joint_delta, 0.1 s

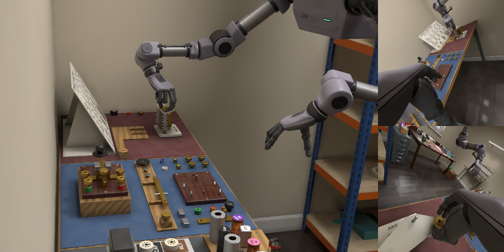R joints 39 18 49 48 -111 -119, 499 -356 133, -2 4 -100, -40 91 5, 32, tips 15 23 124, 23 70 125, 5 71 125, -11 40 66, -27 38 59. L joints -17 37 127 56 -68 -30, 369 289 188, 3 -4 -100, -64 77 -5, 96, tips 15 12 123, 26 -105 124, 5 -106 125, -16 -106 122, -40 -102 103. Torso joints 564. Base. Camera 1228 1324 721, -42 -84 -34, -90 43 5

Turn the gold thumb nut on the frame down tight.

R495502510505500509498t500502500i500498500m500498500r500500500l500500500 B500500500
